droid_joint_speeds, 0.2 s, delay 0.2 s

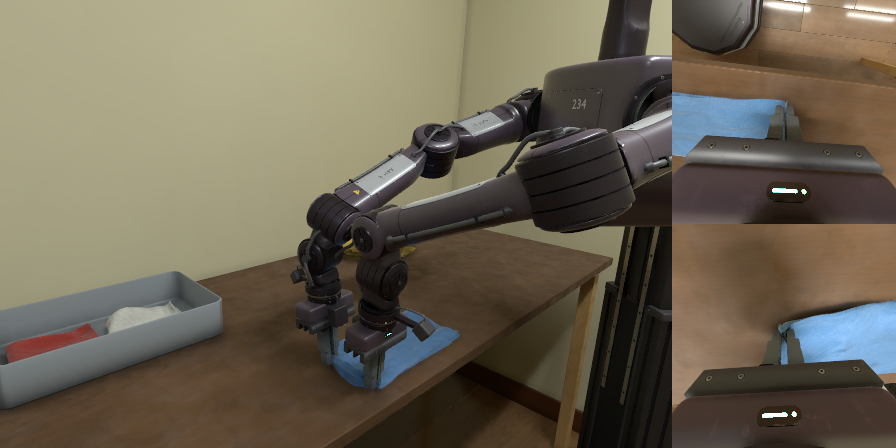R joints 77 -18 -126 23 -66 28 10, 562 22 814, -9 3 -100, -77 -63 5, 8. L joints 77 28 -106 84 -62 -6 94, 491 105 815, 2 -10 -99, 77 63 -5, 2. Torso joints 773. Base. Camera 618 780 1271, -8 -97 -25, -100 8 2

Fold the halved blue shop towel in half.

[0.26, 0.55, 0.54, 0.97, -0.12, -0.55, 0.20, 0.94, 0.11, 0.07, 0.09, 0.31, -0.17, -0.11, 0.22, 1.00, 0.001, 0.000, 0.000, 0.00]
